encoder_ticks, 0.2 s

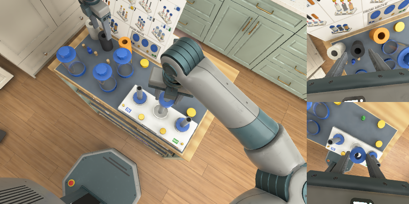R joints 90 29 -81 109 92 -98 60, 559 -95 207, 1 0 -100, 33 -94 1, 56. L joints 94 42 -100 82 94 -83 29, 692 317 129, 0 0 -100, -18 -98 0, 75. Torso joints 798. Base. Camera 350 -139 785, 28 13 -95, 55 -83 5
3069,2375,1125,3284,3092,928,2736,56,3117,2529,905,2984,3116,1109,2382,75,798,0,0,2048

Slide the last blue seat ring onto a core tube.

3066,2375,1122,3301,3097,934,2754,46,3118,2529,906,2984,3117,1108,2382,75,796,0,0,2048
